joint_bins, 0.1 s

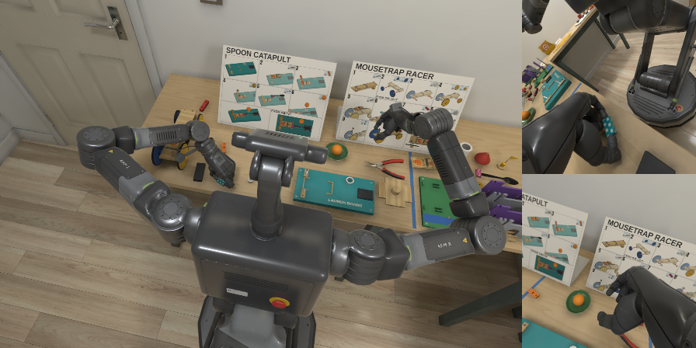R joints 74 67 -45 107 83 -73 44, 516 -279 209, 0 41 -91, 100 0 0, 19, tips 15 23 124, 15 71 126, 6 43 74, -10 41 66, -22 40 59. L joints 97 64 -110 113 121 -61 -82, 342 211 -4, 0 0 -100, 44 90 0, 17, tips 17 -24 107, 17 -70 108, 6 -44 74, -10 -40 66, -22 -39 59. Torso joints 217. Base. Camera -267 -39 1023, 55 10 -83, 21 -98 2

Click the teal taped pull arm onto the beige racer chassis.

128 128 128 128 128 128 128 50 128 128 128 128 128 128 128 128 128 128 128 128 128 128 128 128 128 128 128 128 128 128 9 127 126 127 128 130 127 128 128 127 128 128 127 128 128 127 128 128 128 128
